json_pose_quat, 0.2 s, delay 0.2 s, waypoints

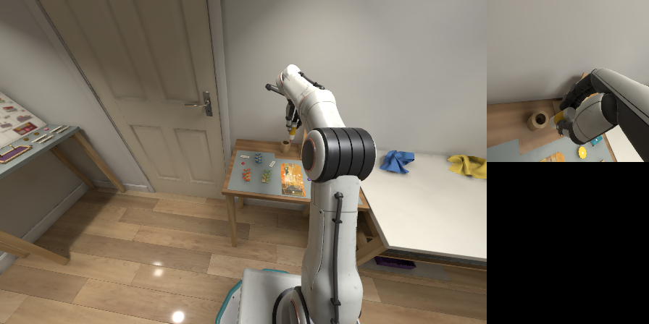R 798 -2 188, 1 -1 -100, 75 -66 1, 23, tips 22 43 176, 34 85 178, 9 89 177, -14 61 79, -32 59 72. Base. Camera 24 167 638, 72 9 -69, 12 -99 0
{"arm": {"position": [0.798, -0.002, 0.188], "rotation": [0.007, 0.911, 0.412, 0.001], "gripper": 0.023, "thumb": [0.022, 0.043, 0.176], "index": [0.034, 0.085, 0.178], "middle": [0.009, 0.089, 0.177], "ring": [-0.014, 0.061, 0.079], "little": [-0.032, 0.059, 0.072]}, "base": [0.000, 0.000, 0.000]}

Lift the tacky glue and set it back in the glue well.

{"arm": {"position": [0.819, 0.013, 0.183], "rotation": [0.001, 0.910, 0.415, -0.002], "gripper": 0.009, "thumb": [0.022, 0.052, 0.174], "index": [0.033, 0.083, 0.177], "middle": [0.009, 0.083, 0.175], "ring": [-0.014, 0.061, 0.080], "little": [-0.031, 0.059, 0.072]}}
